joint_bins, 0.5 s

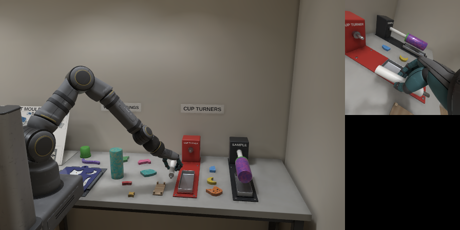R joints 25 40 -30 109 -36 -7 93, 386 -404 75, 38 1 -93, -1 -100 -1, 18, tips 12 24 104, 18 53 106, 4 56 104. Torso joints 568. Base. Camera -773 -552 613, 96 12 -25, 12 -99 -1

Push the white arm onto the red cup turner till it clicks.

174 172 195 26 128 189 105 9 128 128 128 128 128 128 128 128 128 128 128 128 128
